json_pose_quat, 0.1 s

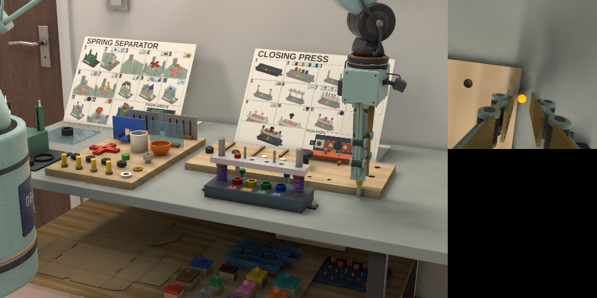R 889 13 74, 0 0 -100, -52 -85 0, 27. Base. Camera 387 -1381 579, 12 94 -30, 99 -13 0
{"arm": {"position": [0.889, 0.013, 0.074], "rotation": [0.000, -0.962, 0.272, 0.000], "gripper": 0.027}, "base": [0.000, 0.000, 0.000]}

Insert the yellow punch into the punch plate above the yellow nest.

{"arm": {"position": [0.890, 0.013, 0.061], "rotation": [0.001, -0.962, 0.272, -0.001]}}
